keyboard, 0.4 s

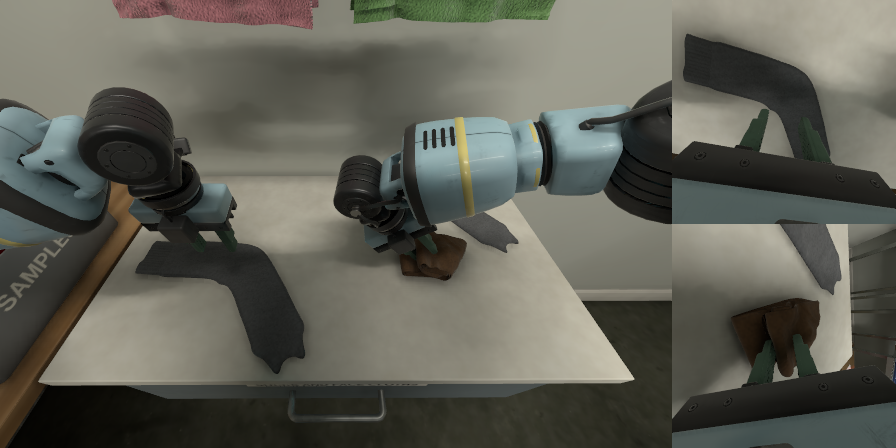R 168 400 291, 64 77 2, 77 -64 -4, 26. L -200 335 258, 0 99 13, 100 0 1, 42. Base. Head 0 48. Camera 1220, 0 74 67, 100 0 0

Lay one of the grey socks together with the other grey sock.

R> a15 r17 s1 e1 j2
